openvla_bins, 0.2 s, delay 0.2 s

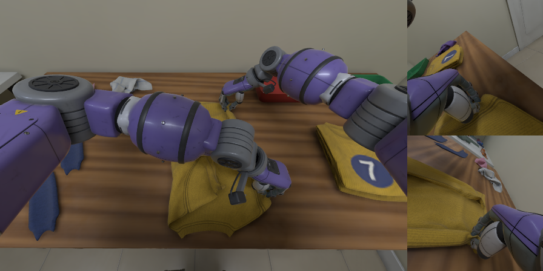R 102 -106 618, -1 62 79, -95 -25 18, 0, tips 16 48 119, 22 60 124, 4 56 123, -13 56 122. L 158 149 418, 1 62 78, -100 1 1, 0, tips 17 -48 119, 22 -59 125, 4 -54 123, -12 -55 122. Base. Head 0 52. Camera 435, 0 -62 -78

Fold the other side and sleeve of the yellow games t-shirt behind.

128 128 128 128 128 128 0 128 129 127 128 128 128 128 127 128 128 128 128 127 127 127 128 128 128 0 128 127 128 128 128 128 128 128 129 128 129 128 128 128 128 128 128
